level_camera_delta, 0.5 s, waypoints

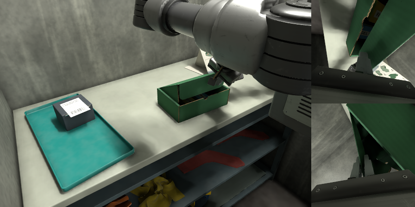R 214 396 833, -96 23 -13, 27 87 -41, 9. L 231 397 768, 4 81 59, -59 -46 66, 0. Base. Camera 523, -2 54 84, 100 4 0

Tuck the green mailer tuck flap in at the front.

R505516492514499509498 L504522492500500500500 B500500500
